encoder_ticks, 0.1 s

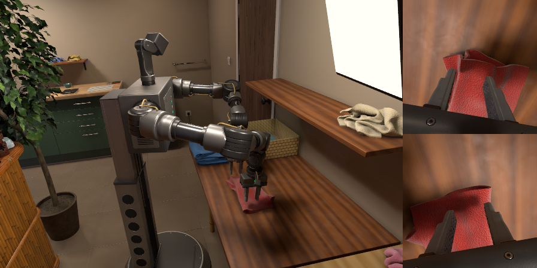R joints 85 27 -108 94 -72 -2 54, 499 -219 73, -8 -2 -100, -97 -23 8, 41. L joints 88 -1 -114 91 -64 2 105, 446 9 73, -9 -2 -100, 97 22 -9, 40. Torso joints 795. Base. Camera 354 -1197 822, -6 92 -40, 100 4 -6
3016,2356,815,3121,1223,2024,2661,41,3051,2040,745,3087,1317,2076,3241,40,795,0,0,2048

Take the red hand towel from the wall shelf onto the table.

3049,2329,769,3076,1259,2064,2639,41,3062,2047,741,3065,1319,2089,3222,40,795,0,0,2048
